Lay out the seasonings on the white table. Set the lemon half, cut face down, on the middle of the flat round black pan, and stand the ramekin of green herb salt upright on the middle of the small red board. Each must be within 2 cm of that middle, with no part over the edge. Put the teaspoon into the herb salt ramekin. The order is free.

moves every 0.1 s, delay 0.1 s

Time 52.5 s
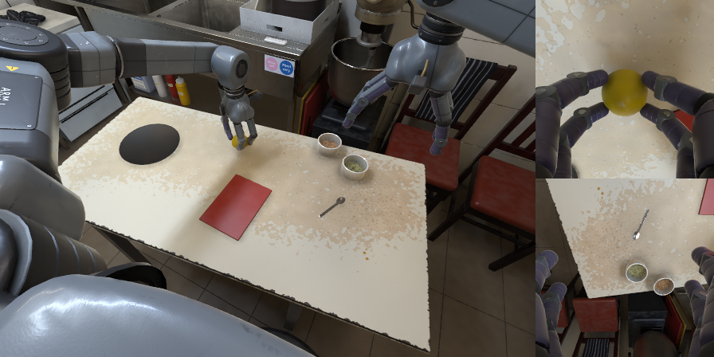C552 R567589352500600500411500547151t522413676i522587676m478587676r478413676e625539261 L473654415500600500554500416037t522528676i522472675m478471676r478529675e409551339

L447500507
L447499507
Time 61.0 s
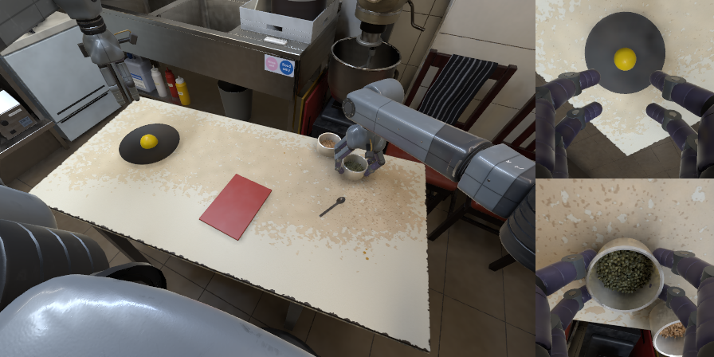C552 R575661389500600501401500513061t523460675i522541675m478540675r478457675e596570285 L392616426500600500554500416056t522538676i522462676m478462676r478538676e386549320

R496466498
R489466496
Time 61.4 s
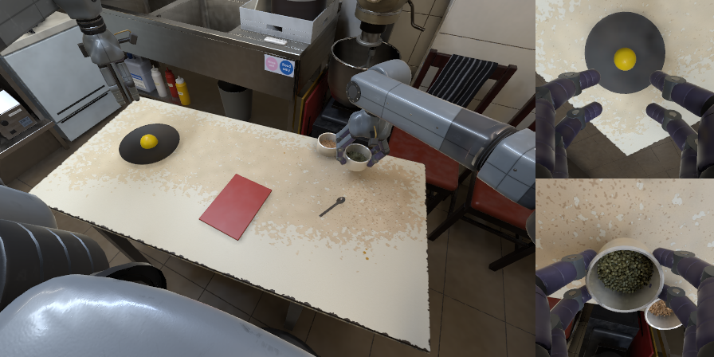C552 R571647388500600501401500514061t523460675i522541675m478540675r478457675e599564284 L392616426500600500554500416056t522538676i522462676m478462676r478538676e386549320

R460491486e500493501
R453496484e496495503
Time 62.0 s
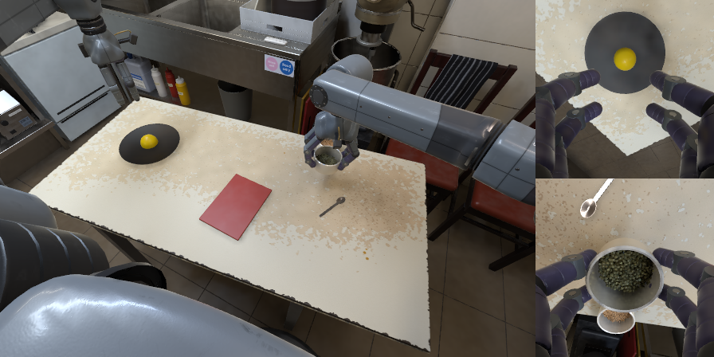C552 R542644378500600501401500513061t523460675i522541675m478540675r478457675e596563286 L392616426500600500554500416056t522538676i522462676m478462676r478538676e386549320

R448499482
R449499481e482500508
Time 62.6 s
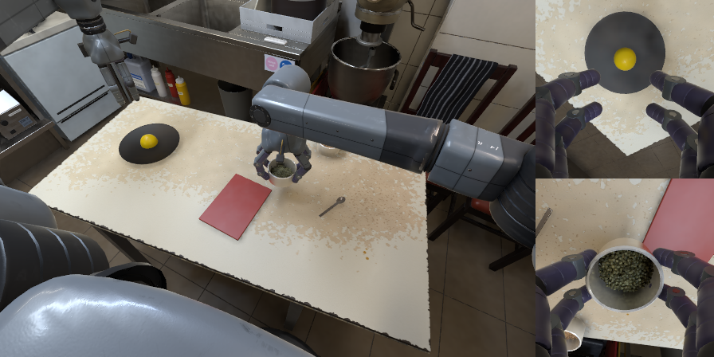C552 R504643366500600501401500514061t523460675i522541675m478540675r478457675e583563291 L392615426500600500554500416056t522538676i522462676m478462676r478538676e386549320

R450500482
R454503483
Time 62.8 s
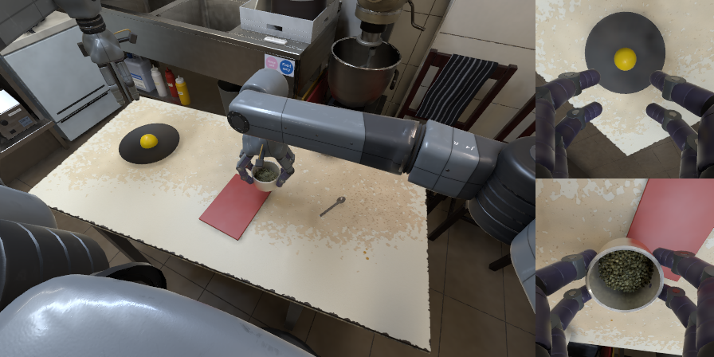C552 R496643363500600501401500514061t523460675i522541675m478540675r478457675e576564293 L392615426500600500554500416056t522538676i522462676m478462676r478538676e386549320

R461507486
R472515490e479505503
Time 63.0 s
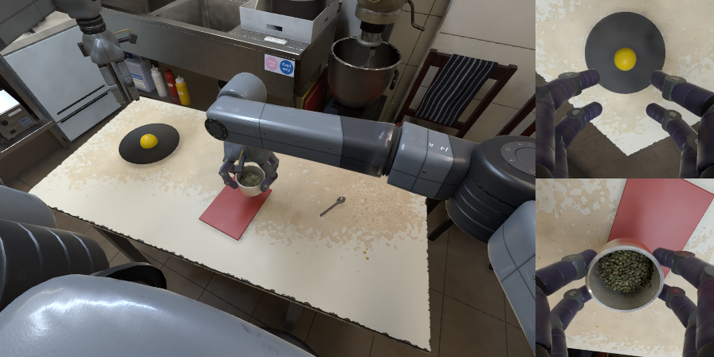C552 R486644359500600501401500514061t523460675i522541675m478540675r478457675e571566294 L392615426500600500554500416056t522538676i522462676m478462676r478538676e386549320

R481522493
R491523496
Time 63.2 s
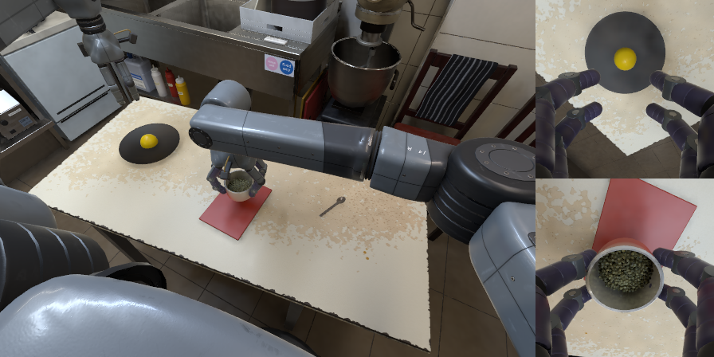C552 R481649358501600501401500513061t523460675i522541675m478540675r478457675e567567294 L392616426500600500554500416056t522538676i522462676m478462676r478538676e387549320

R497519498
R500509500
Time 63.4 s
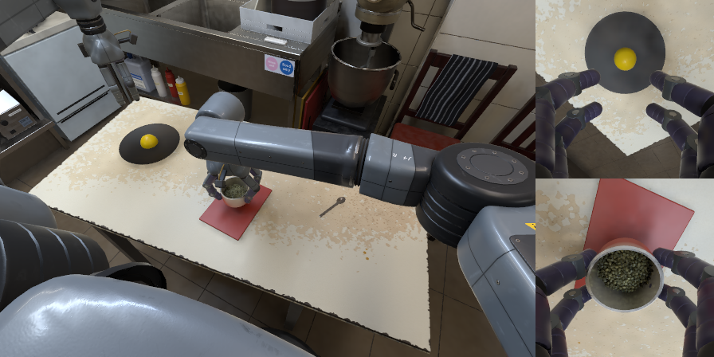C552 R479654357500600500401500514061t523460675i522541675m478540675r478457675e565570294 L392616426500600500554500416056t522538676i522462676m478462676r478538676e386549320

hold
R500499499
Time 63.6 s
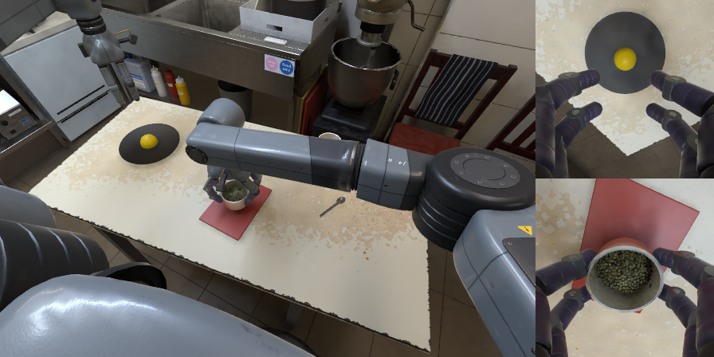C552 R479656357500600501401500513061t523460675i522541675m478540675r478457675e565570294 L392616426500600500554500416056t522538676i522462676m478462676r478538676e386549320

hold
hold
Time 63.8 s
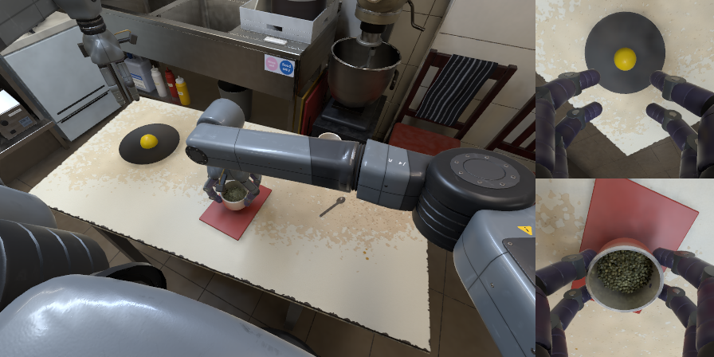C552 R479656357500600501401500513061t523460675i522541675m478540675r478457675e565570294 L392616426500600500554500416056t522538676i522462676m478462676r478538676e386549320

hold
hold
R501500499
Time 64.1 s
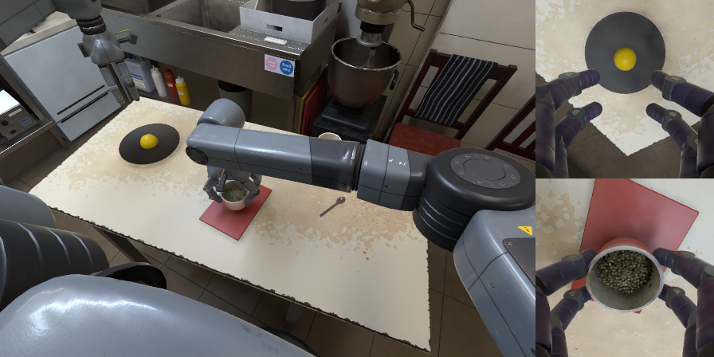C552 R479656357500600501401500513061t523460675i522541675m478540675r478457675e565570294 L392616426500600500554500416056t522538676i522462676m478462676r478538676e386549320

hold
hold
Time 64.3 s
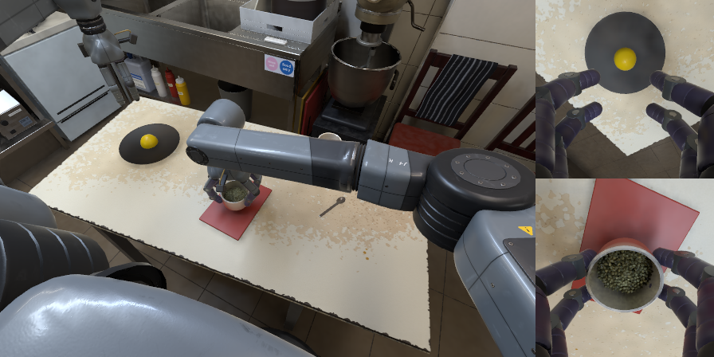C552 R479656357500600501401500513061t523460675i522541675m478540675r478457675e566570294 L392616426500600500554500416056t522538676i522462676m478462676r478538676e386549320

R500499500
hold
R500502500
R500506500
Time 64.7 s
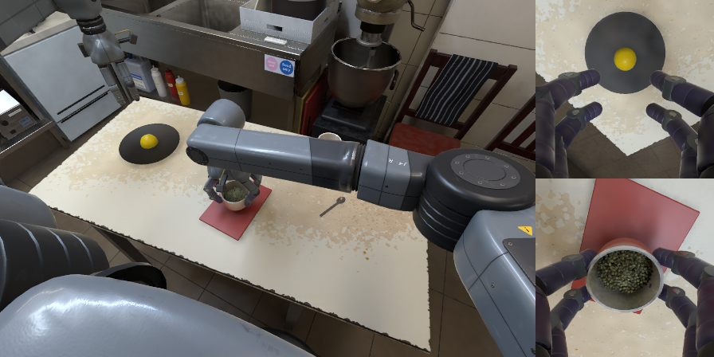C552 R479656357500600501401500513061t523460675i522541675m478540675r478457675e565570294 L392616426500600500554500416056t522538676i522462676m478462676r478538676e386549320

R500509499
R500509499
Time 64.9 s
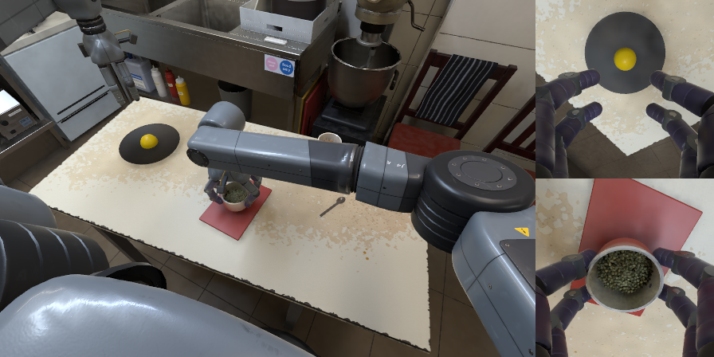C552 R479659357500600501401500513061t523460675i522541675m478540675r478457675e565571294 L392616426500600500554500416056t522538676i522462676m478462676r478538676e386549320

R500507500
R501505500
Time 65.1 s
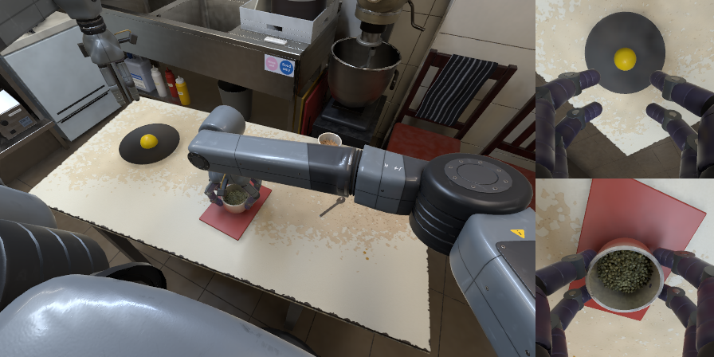C552 R479660357500600501401500513061t523460675i522541675m478540675r478457675e565572293 L392616426500600500554500416056t522538676i522462676m478462676r478538676e386549320

hold
Ri501477495m501478495r501523495
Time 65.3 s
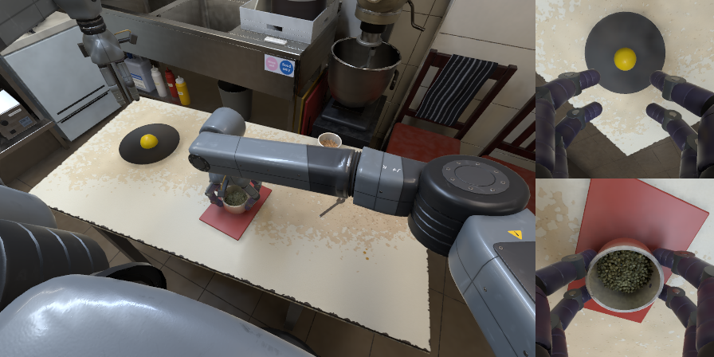C552 R479661357500600501401500513061t523460675i522541675m478540675r478457675e565573293 L392616426500600500554500416056t522538676i522462676m478462676r478538676e386549320

R500500500i501477495m501478495r501523495
Ri501477495m501478495r501523495
Ri501477495m501478495r501523495
Rt499511499i501481497m501482497r501520497
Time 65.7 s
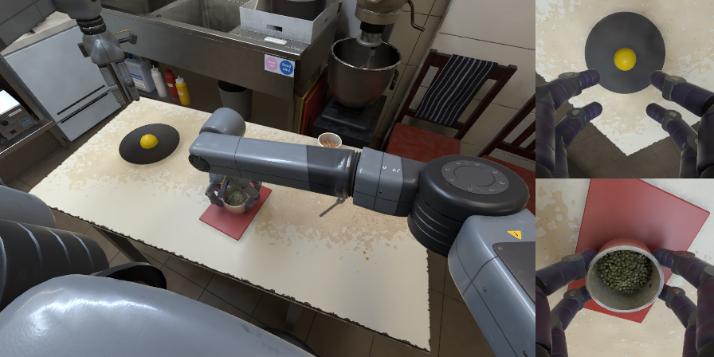C552 R479661357500600501401500513062t523460675i522541676m478540675r478457675e564573293 L392616426500600500554500416056t522538676i522462676m478462676r478538676e386549320

Rt499500502i501496502m501498502r501504502
Rt499475505i501521505m501522505r500480505
Rt500461502i500535502m500536502r500466502
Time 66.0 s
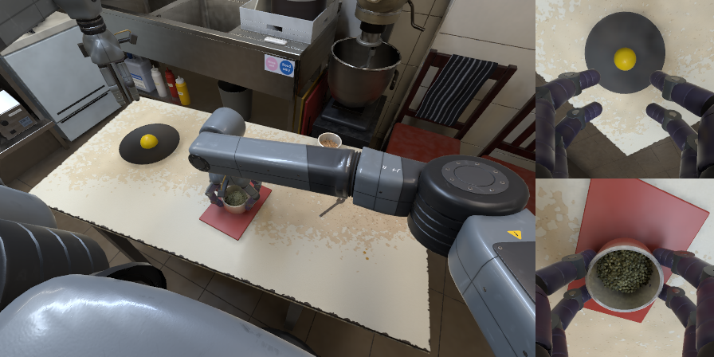C552 R479661357500600501401500513069t522455678i522544678m478544678r478454678e564573294 L392616426500600500554500416056t522538676i522462676m478462676r478538676e386549320

Rt500460498i500542498m500542498r500460498
Rt500476496r500472496
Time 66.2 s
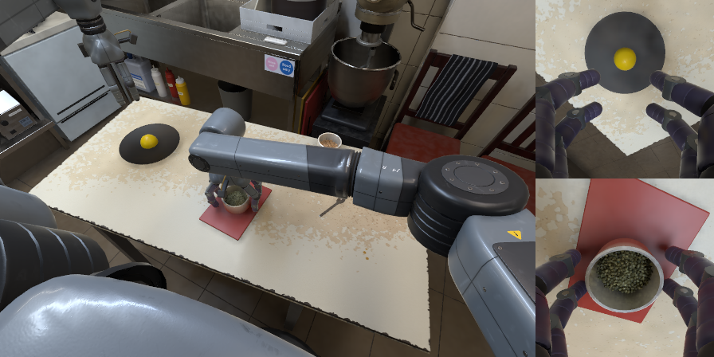C552 R479661357500600501401500513128t522425679i522572679m478572679r478428679e564573293 L392616426500600500554500416056t522538676i522462676m478462676r478538676e386549320

Rt500488498i500516497m500516497r500485497
Rt500495499
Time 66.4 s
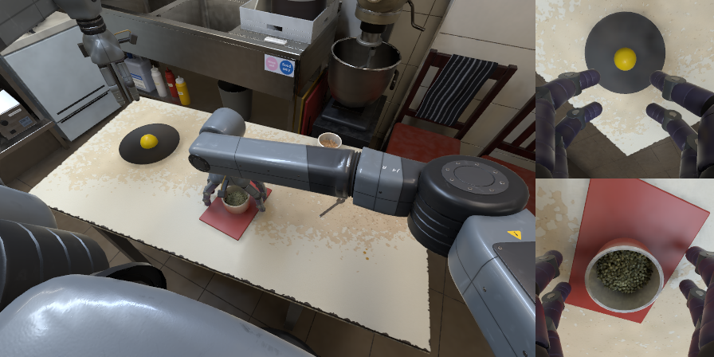C552 R479661357500600501401500513151t522415677i522585677m478585677r478415677e564573293 L392616426500600500554500416056t522538676i522462676m478462676r478538676e386549320

hold
Rt500497499
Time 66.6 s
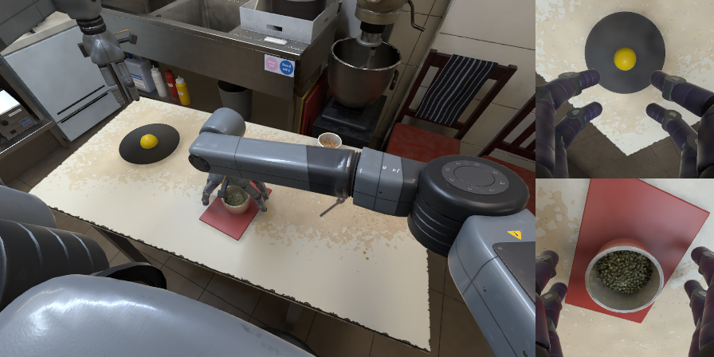C552 R479661357500600501401500513151t522413676i522588676m478588676r478413676e564573293 L392616426500600500554500416056t522538676i522462676m478462676r478538676e386549320

hold
R500494499t500513500i500492500m500492500r500508500
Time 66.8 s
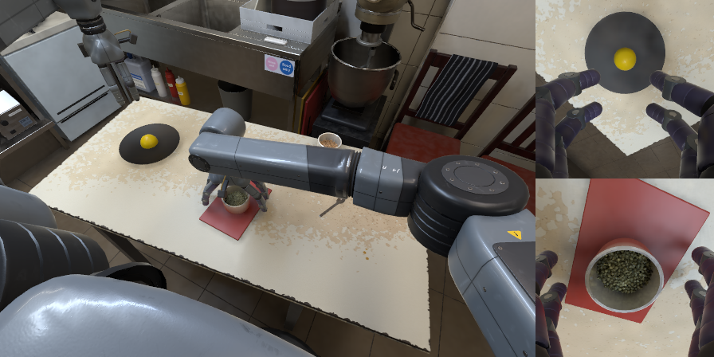C552 R479661357500600501401500513151t522411676i522588676m478588676r478413676e564573293 L392616426500600500554500416056t522538676i522462676m478462676r478538676e386549320

R500484499t500514500i500488500m500488500r500512500
R503474500500502500500e506487502
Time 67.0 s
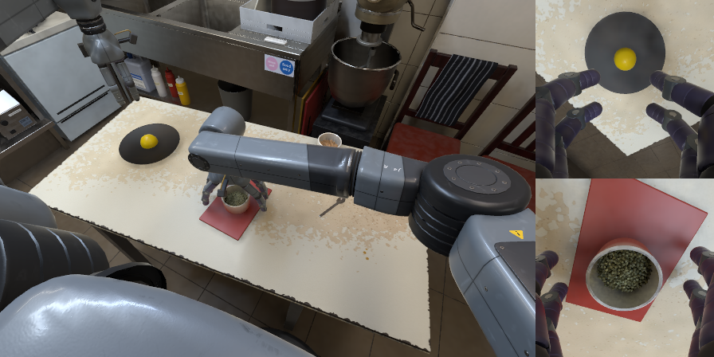C552 R479658357500600501401500513139t522422677i522580677m478580677r478420677e565572294 L392616426500600500554500416056t522538676i522462676m478462676r478538676e386549320

R506467500500505500500t500506499i500490499m500490499r500510499e510482502
R513468499500508500500t500505500i500490499m500490499r500510499
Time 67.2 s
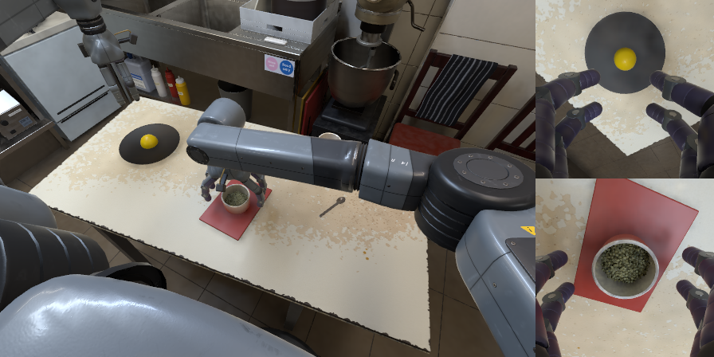C552 R480651357500600501401500517130t522425676i522575676m478575676r478426676e568568294 L392616426500600500554500416056t522538676i522462676m478462676r478538676e386549320

R521472498499509500500t500505500i500489500m500489500r500511500
R529479497499510500500t500506500i500488500m500488500r500512500
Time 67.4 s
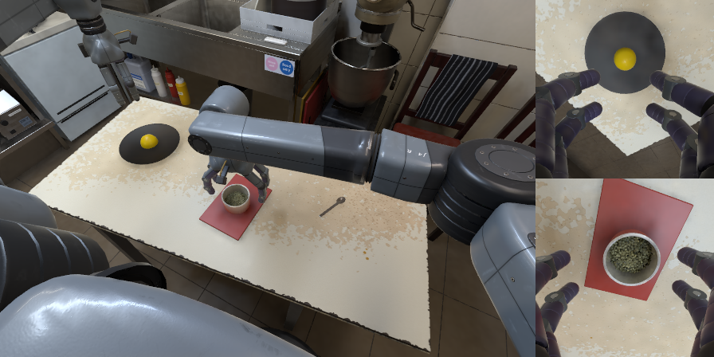C552 R484645357500600501403500524119t522429676i522568676m478568676r478433676e573565294 L392616426500600500554500416056t522538676i522462676m478462676r478538676e387549320

R534486497499510500500t500507500i500488500m500488500r500513500
R537493497499510500500t500508500i500488500m500488500r500512500
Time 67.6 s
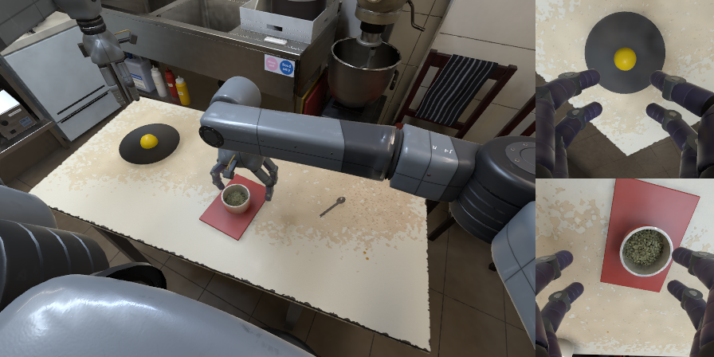C552 R491642356500600501405500531108t522433676i522560676m478560676r478440676e579564292 L392616426500600500554500416056t522538676i522462676m478462676r478538676e386549320

R538497497499510500500t500508500i500488500m500488500r500512500e530496491
R538499497500510499500t500508500i500488499m500488499r500512497
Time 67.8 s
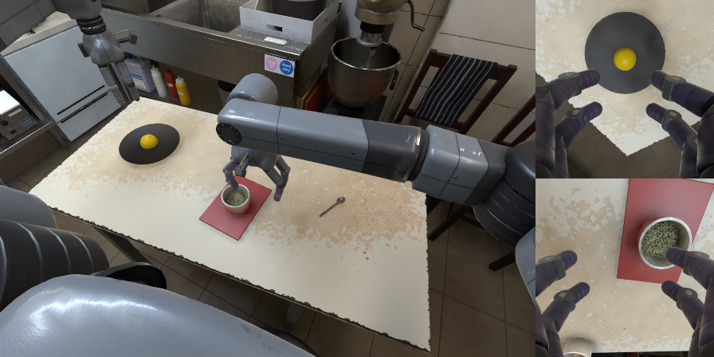C552 R500641355500600501408499539096t522438676i522554676m478554676r478447676e586563290 L392616426500600500554500416056t522538676i522462676m478462676r478538676e386549320

R538500497500509499500t500509500i500488493m500488493r500512492
R537500497499509500500t500509500i500488487m500488487r500512486
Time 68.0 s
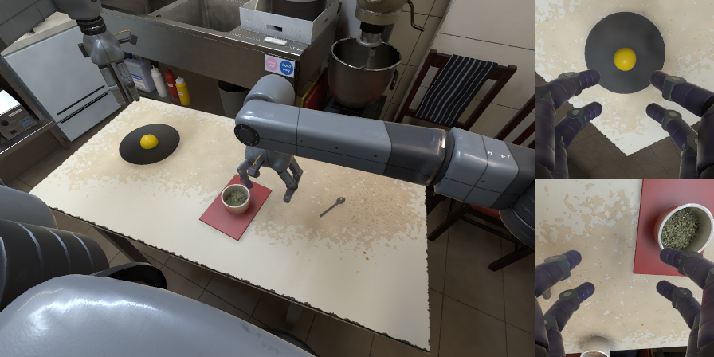C552 R508641354500600501411500545083t522443676i522546674m478546674r478456673e593563287 L392616426500600500554500416056t522538676i522462676m478462676r478538676e386549320

R537500497499510500500t500510500i500487482m500487482r500513483
R538500497499510500500t500511494i500489486m500489486r500511487e526497486
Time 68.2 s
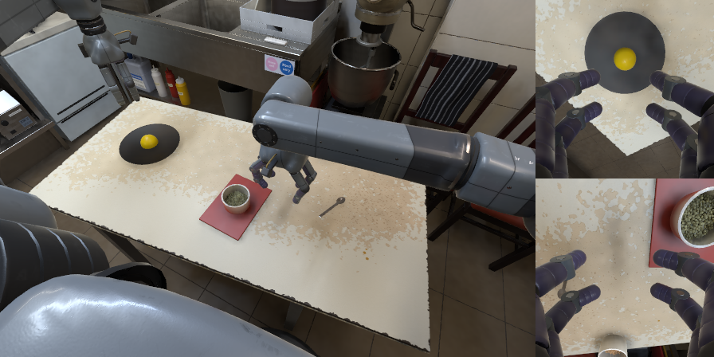C552 R516641354500600501414500552068t522449676i522537664m478537664r478464663e599563284 L392616426500600500554500416056t522538676i522462676m478462676r478538676e386549320

R538500496499510500500t500512489i500490492m500489492r500510493e525497485
R537500497500510500500t500512484i500490498m500490498r500509498e524499484
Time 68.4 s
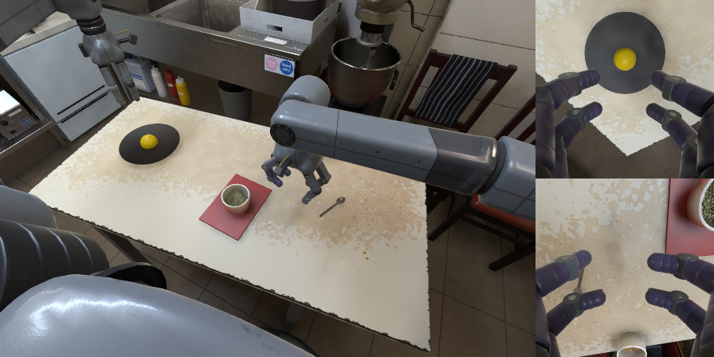C552 R525641353500600500419500558054t522458671i522531656m478531656r478470656e605562280 L392616426500600500554500416056t522538676i522462676m478462676r478538676e386549320

R537502497500509500500t500512486i500487500m500487500r500512500e522500484
R537506496499509500500t500510490i500490500m500495500r500506500e521500484
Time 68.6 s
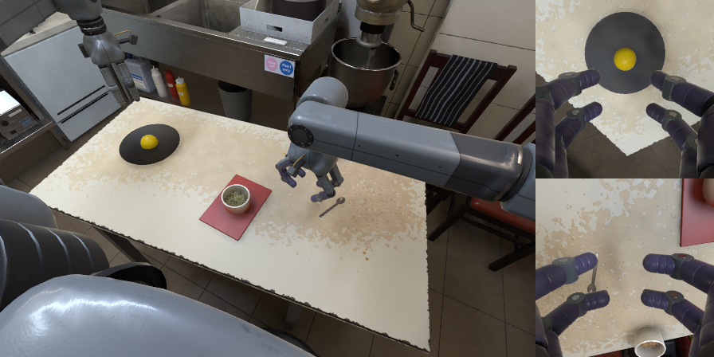C552 R533642352500600501423499564040t522465660i522524656m478524656r478476656e610563277 L392616426500600500554500416056t522538676i522462676m478462676r478538676e386549320

R535511497499510500500t500508496i500494500m500494500r500505500
R529519498500510499500t500506499r500503500
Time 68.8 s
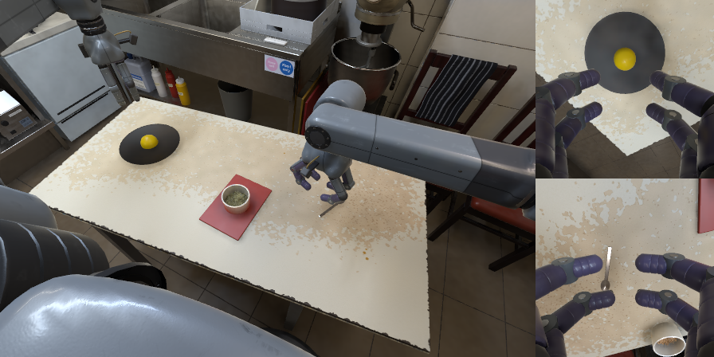C552 R540643352500600500428500570029t522471656i522519656m478521656r478479656e614563273 L392615426500600500554500416056t522538676i522462676m478462676r478538676e386549320

R523526498500510499500t500505500i500499500
R515528498500508500500t500508500
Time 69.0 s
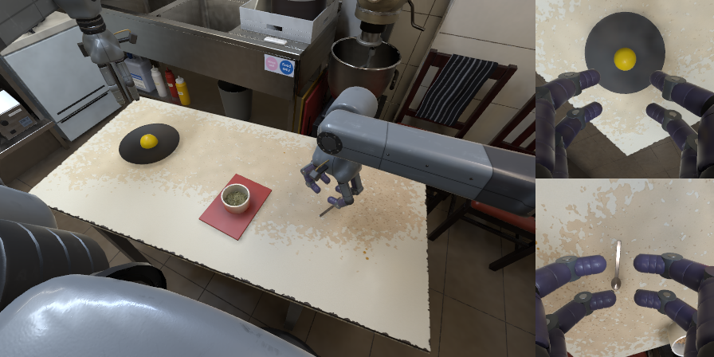C552 R546649351500600500434500575025t522474656i522518656m478519656r478481656e616565271 L392615426500600500554500416056t522538676i522462676m478462676r478538676e386549320

R507525499500506500500
R502516500500505500500t500506500
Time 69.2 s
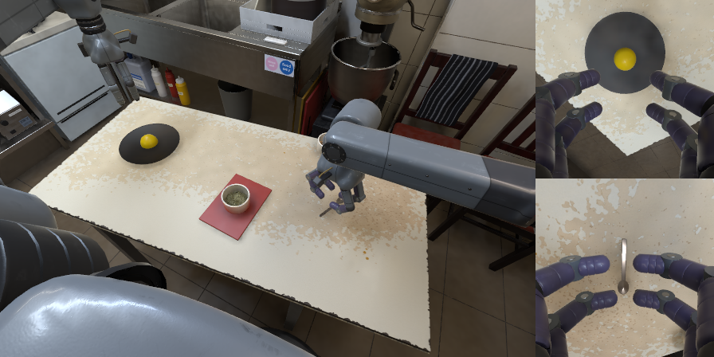C552 R547655351500600500437500578020t522479656i522518656m478518656r478482656e617568270 L392615426500600500554500416056t522538676i522462676m478462676r478538676e386549320

R500507500t500501499i500497499m500497499r500503499
Rt500502498i500494497m500494497r500506497
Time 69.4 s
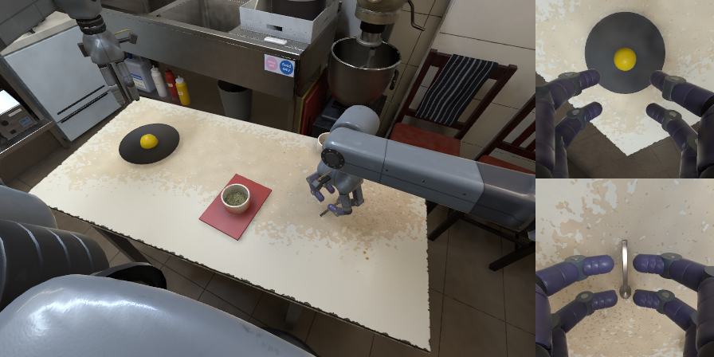C552 R548656351500600500439500579017t522481656i522518656m478518656r478482656e617569270 L392616426500600500554500416056t522538676i522462676m478462676r478538676e386549320

Rt500501500i500500499m500500499r500501500
Ri500502501m500502501r500498501
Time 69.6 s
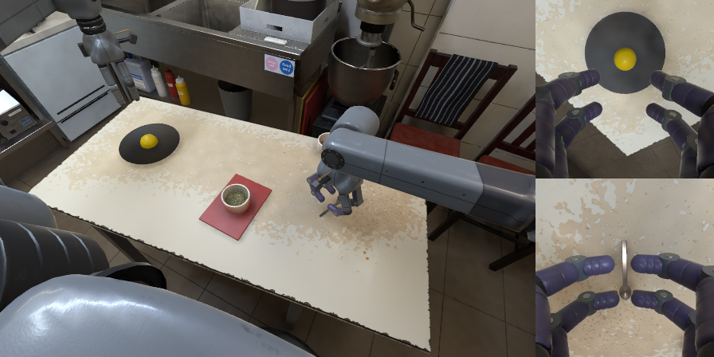C552 R547656351500600500439500579013t522482655i522514654m478514654r478486654e617569270 L392615426500600500554500416056t522538676i522462676m478462676r478538676e386549320

R502505501
R503514502i500502501
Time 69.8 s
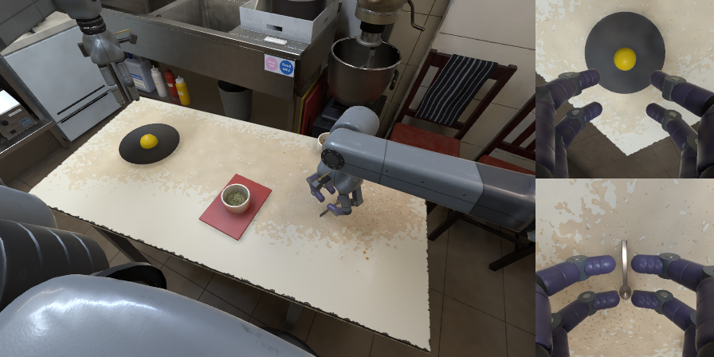C552 R548657351500600500439500579016t522482656i522517656m478517656r478483656e617569270 L392615426500600500554500416056t522538676i522462676m478462676r478538676e386549320

R503523502e496507502
R502529501e495509502
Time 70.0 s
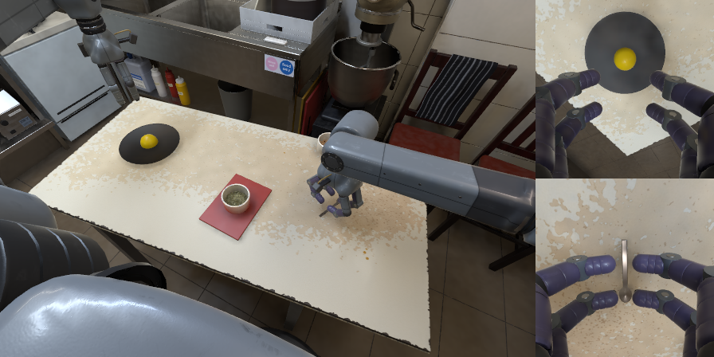C552 R548662352500600500439500579016t522482656i522518656m478518656r478483656e616571270 L392615426500600500554500416056t522538676i522462676m478462676r478538676e386549320

R501528500
R501520500
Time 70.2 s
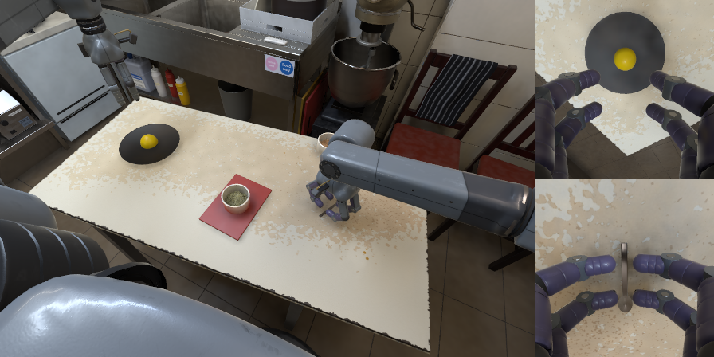C552 R549669352500600499439500579016t522482656i522518656m478518656r478482656e614574271 L392616426500600500554500416056t522538676i522462676m478462676r478538676e386549320

R500511500
hold
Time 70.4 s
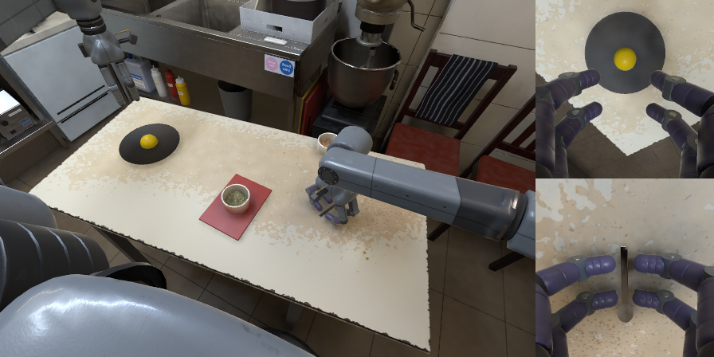C552 R549672352500600500439500579016t522482656i522518656m478518656r478482656e614575271 L392616426500600500554500416056t522538676i522462676m478462676r478538676e386549320

hold
hold
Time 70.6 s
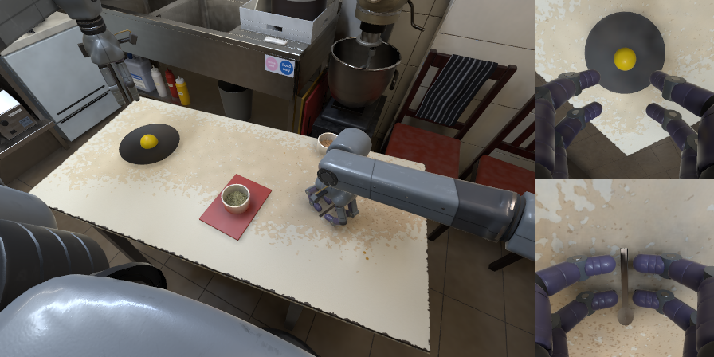C552 R549672352500600500439500579016t522482656i522518656m478518656r478482656e614575271 L392616426500600500554500416056t522538676i522462676m478462676r478538676e386549320

R501501500
R500502500
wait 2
Rt500505500i500496500m500496500r500504500
Ri500495500m500495500r500505500
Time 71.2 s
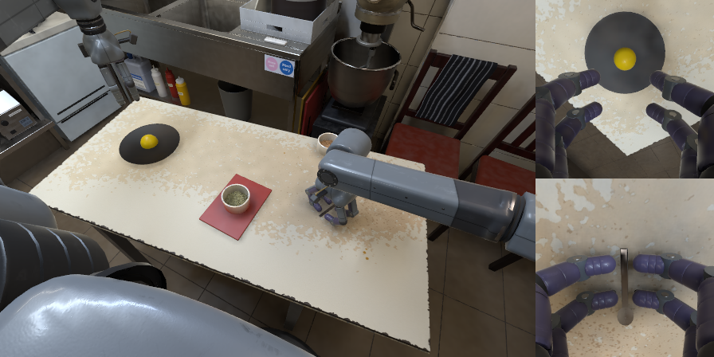C552 R549672352500600500439500579016t522482656i522518656m478517656r478482656e614575271 L392616426500600500554500416056t522538676i522462676m478462676r478538676e386549320

Rt500505500
R501501499t500504500i500495500m500495500r500505500
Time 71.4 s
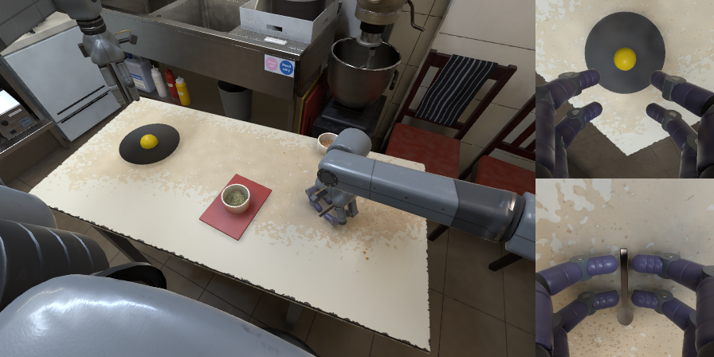C552 R549672352500600500439500579008t522487656i522514656m478514656r478486656e614575271 L392616426500600500554500416056t522538676i522462676m478462676r478538676e386549320

Ri500495500m500495500r500505500
R500500500t500503500i500495500m500495500r500505500
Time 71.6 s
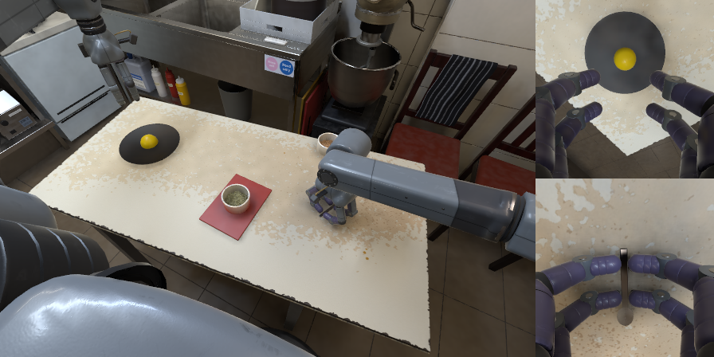C552 R549672352500600500439500579004t522489656i522512656m478512656r478488656e614575270 L392616426500600500554500416056t522538676i522462676m478462676r478538676e386549320

Rt500501500i500499500m500499500r500501500
R500501500t500500499i500498498m500498498r500503498
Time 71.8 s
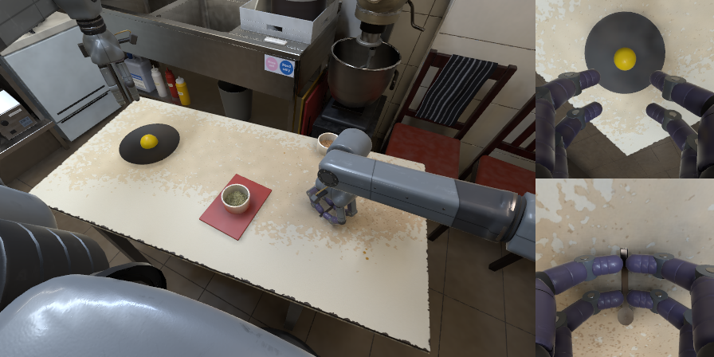C552 R549672352500600500439500579002t522489656i522511657m478511657r478489657e614575271 L392616426500600500554500416056t522538676i522462676m478462676r478538676e386549320

Rt500502498i500496497m500496497r500505497
Rr500505497
hold
